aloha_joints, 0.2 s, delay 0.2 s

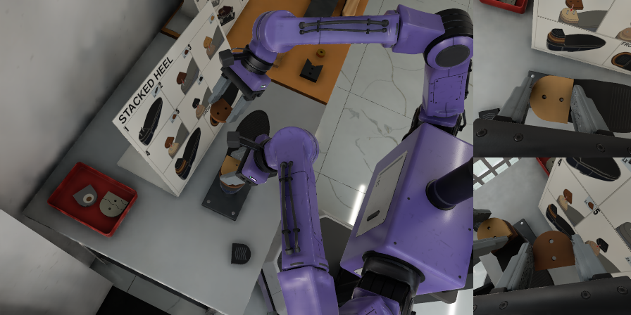R joints 158 -5 22 80 41 -65 142, 553 27 227, 21 50 -84, 93 -38 0, 55. L joints 148 40 60 119 79 87 51, 470 127 176, 48 4 -88, 9 -100 0, 55. Torso joints 575. Base. Camera 394 469 940, 9 -43 -90, -88 -45 13
[2.588, 0.690, 1.048, 2.085, 1.384, 1.521, 0.884, 0.58, 2.754, -0.089, 0.392, 1.402, 0.716, -1.134, 2.476, 0.59, 0.575, 0.000, 0.000, 0.000]

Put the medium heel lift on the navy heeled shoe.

[2.572, 0.693, 1.040, 2.107, 1.365, 1.500, 0.915, 0.48, 2.755, -0.089, 0.392, 1.402, 0.716, -1.133, 2.476, 0.48, 0.575, 0.000, 0.000, 0.001]
